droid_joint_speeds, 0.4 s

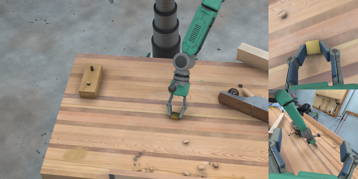R joints 139 56 58 144 2 24 113, 411 -84 364, 57 82 -7, 82 -57 3, 116. L joints 117 1 19 83 70 16 -78, 707 161 17, 63 -6 -77, -9 -100 0, 31. Torso joints 339. Camera 1765 320 1481, -61 -18 -77, -21 98 -7

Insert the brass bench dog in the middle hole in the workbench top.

[0.00, 0.00, 0.00, 0.00, 0.00, 0.00, 0.00, 0.00, 0.00, 0.00, 0.00, 0.00, 0.00, 0.00, 0.00, 0.54, 0.000]
